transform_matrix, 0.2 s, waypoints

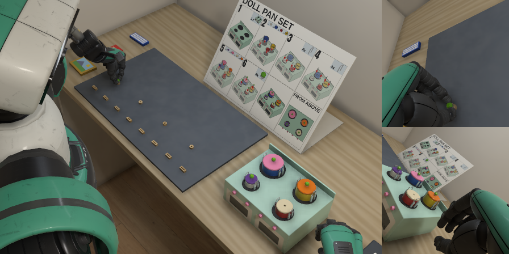R 538 -171 136, 21 46 -86, 36 79 50, 12, tips 15 33 124, 21 60 125, 4 61 125, -12 61 122, -28 63 109. L 289 617 28, 0 -1 -100, -74 -68 1, 0, tips 15 -36 125, 16 -57 126, 7 -43 69, -10 -41 61, -21 -40 55. Base. Camera 99 -584 1029, 24 66 -71, 94 -34 0
right matrix: -0.911 0.357 0.207 0.538 0.412 0.788 0.457 -0.171 0.000 0.502 -0.865 0.136; gripper: 0.012; thumb: 0.015 0.033 0.124; index: 0.021 0.060 0.125; middle: 0.004 0.061 0.125; ring: -0.012 0.061 0.122; little: -0.028 0.063 0.109
left matrix: 0.677 -0.736 -0.001 0.289 -0.736 -0.677 -0.012 0.617 0.008 0.009 -1.000 0.028; gripper: 0.000; thumb: 0.015 -0.036 0.125; index: 0.016 -0.057 0.126; middle: 0.007 -0.043 0.069; ring: -0.010 -0.041 0.061; little: -0.021 -0.040 0.055
base: 0.000 0.000 0.000

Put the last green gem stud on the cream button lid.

right ring: -0.013 0.061 0.122
left matrix: 0.677 -0.736 -0.001 0.289 -0.736 -0.677 -0.012 0.617 0.008 0.009 -1.000 0.033; thumb: 0.016 -0.041 0.123; index: 0.017 -0.052 0.124
